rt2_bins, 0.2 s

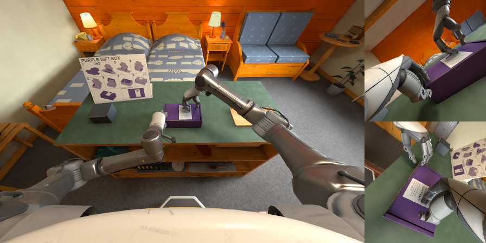R 646 -63 94, -2 -22 -98, 10 97 -22, 22, tips 15 31 134, 24 69 135, 6 70 136, -11 71 131. L 559 103 80, 52 0 -86, -86 2 -52, 22, tips 15 -32 134, 25 -70 135, 6 -69 135, -11 -70 132. Base. Head 0 52. Camera 126 0 632, 61 0 -79, 0 -100 0

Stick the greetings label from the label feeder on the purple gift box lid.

0 122 138 128 128 128 128 207 128 128 128 128 126 128 128 128 128 128 128 128 128 128 128 128 128 128 202 128 128 128 128 128 128 128 128 128 128 128 128 128 128 128 128 128
